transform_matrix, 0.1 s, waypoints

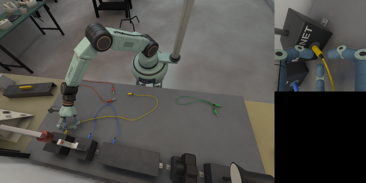R 570 -412 45, 78 -4 -62, -62 3 -78, 30, tips 0 -23 133, 20 12 132, -20 12 133. Base. Camera 683 114 753, -51 -18 -84, -18 98 -9
matrix: -0.054 -0.619 0.784 0.570 -0.999 0.034 -0.042 -0.412 -0.001 -0.785 -0.620 0.045; gripper: 0.030; thumb: 0.000 -0.023 0.133; index: 0.020 0.012 0.132; middle: -0.020 0.012 0.133
base: 0.000 0.000 0.000

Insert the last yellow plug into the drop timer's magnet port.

matrix: -0.054 -0.619 0.783 0.553 -0.999 0.035 -0.041 -0.410 -0.002 -0.784 -0.620 0.067; gripper: 0.031
